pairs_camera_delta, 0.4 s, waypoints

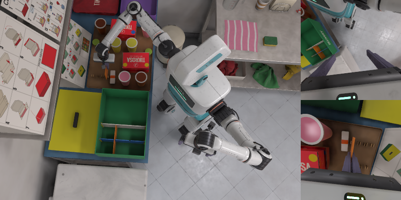R -294 -222 1888, -3 29 96, -100 -7 -1, 3. L 208 230 1338, -3 29 96, 92 38 -9, 128. Base. Camera 1836, 3 -29 -96

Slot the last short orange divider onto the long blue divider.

R: position x=+10 y=-10 z=-113 rotation rx=+0.1 ry=+0.2 rz=-0.1 grip=-3 | base forward=+0 left=+0 turn_left=+0.0
